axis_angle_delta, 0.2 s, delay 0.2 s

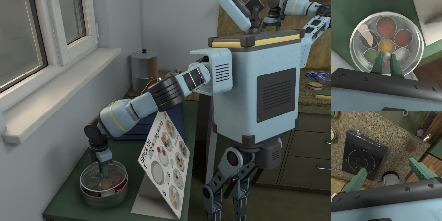R 354 -507 455, 0 0 -100, 0 100 0, 110. L 28 735 111, -1 0 -100, -99 -13 1, 18. Base. Camera -797 912 832, 77 -43 -48, -49 -87 0

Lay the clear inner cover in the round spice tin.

right position: 0.0 0.0 0.0
left position: 0.1 0.0 -1.0; rotation: 0.85 0.35 0.40 0.1; gripper: 0.0
base: 0.0 0.0 0.0
